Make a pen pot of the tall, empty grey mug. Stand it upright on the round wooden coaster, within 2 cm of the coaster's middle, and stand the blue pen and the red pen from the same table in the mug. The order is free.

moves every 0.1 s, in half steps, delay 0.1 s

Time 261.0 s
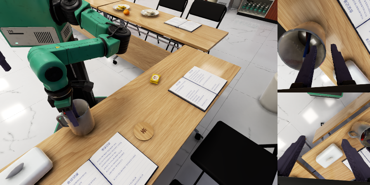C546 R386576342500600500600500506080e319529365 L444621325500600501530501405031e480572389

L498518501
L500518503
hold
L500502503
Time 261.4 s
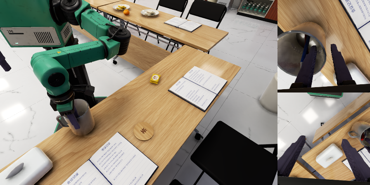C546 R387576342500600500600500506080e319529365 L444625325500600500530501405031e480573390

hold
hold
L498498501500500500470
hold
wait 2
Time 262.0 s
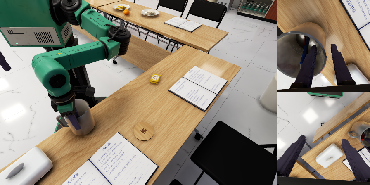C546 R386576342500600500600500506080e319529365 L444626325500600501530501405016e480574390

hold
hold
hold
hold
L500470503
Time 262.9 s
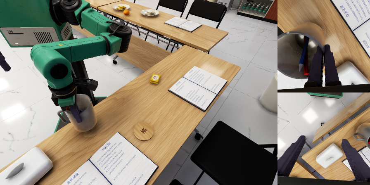C546 R386576342500600500600500506080e319529365 L450617324500600500525500403004e481571390

L599494493500524500500
L599500493500524500500
L596500493499524498500
L596498493499524498500
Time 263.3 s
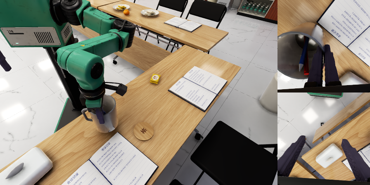C546 R387576342500600500600500506080e319529365 L474617322499600500504500400004e485568396

L597498494500524500500
L599498493500524500500
L596498493499524498500e492486481
L584498494500520497500e486486473
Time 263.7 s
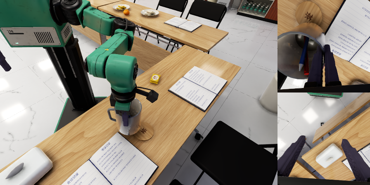C546 R387576342500600500600500506080e319529365 L493617321499600500488500401004e485567395

L569496497500516497500
L536496499500510497500
L510496500499504498500
hold
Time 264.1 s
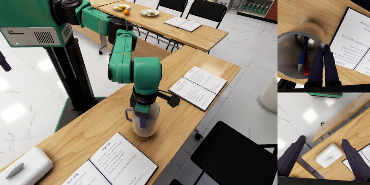C546 R387576342500600500600500506080e319529365 L506617319500600500478500402004e483565391

hold
hold
L497496502502500499500
L497508502
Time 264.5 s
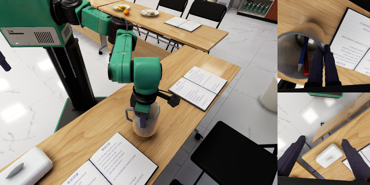C546 R387576342500600500600500506080e319529365 L506618319500600500478500402004e483565391

L497530502
L498536501
L498522501
L497508502502500499521
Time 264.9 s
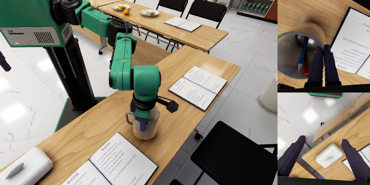C546 R387576342500600500600500506080e319529365 L506624319500600500478500402004e482567390

hold
hold
hold
hold
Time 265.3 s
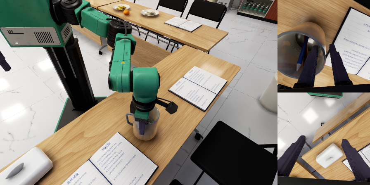C546 R387576342500600500600500506080e319529365 L506624319500600501478501402025e482567390

hold
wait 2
L497462502
L496426505
L494406516
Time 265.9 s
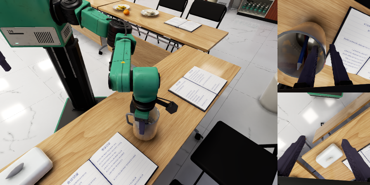C546 R387576342500600500600500506080e319529365 L506619319500600501478501402025e482565390

L488406531500500500526
L480418551
L476430566
L476442569
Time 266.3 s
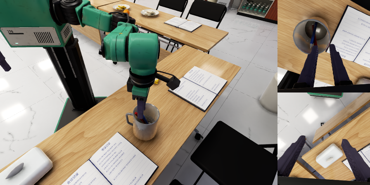C546 R386576342500600500600500506080e319529365 L503601327501600500478500402048e488561399

L477452564
L484472539
L493490515
hold
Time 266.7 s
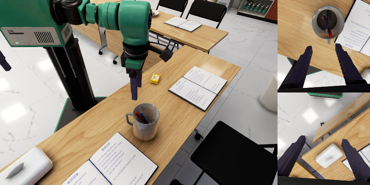C546 R386576342500600500600500506080e319529365 L499593337501600500478500403051e490559406

hold
hold
hold
hold
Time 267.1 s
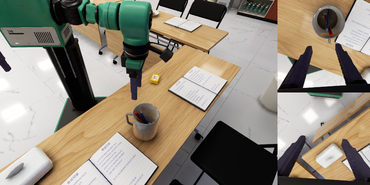C546 R387576342500600500600500506080e319529365 L500593337500600501478501402051e490559406

hold
hold
hold
hold
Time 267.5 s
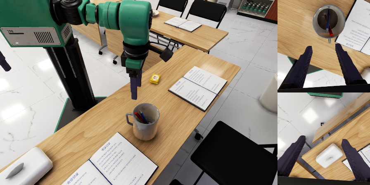C546 R387576342500600500600500506080e319529365 L500593337500600501478501402051e490559406

hold
hold
hold
hold
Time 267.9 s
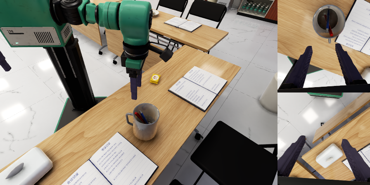C546 R387576342500600500600500506080e319529365 L500593337500600501478501402051e490559406

done
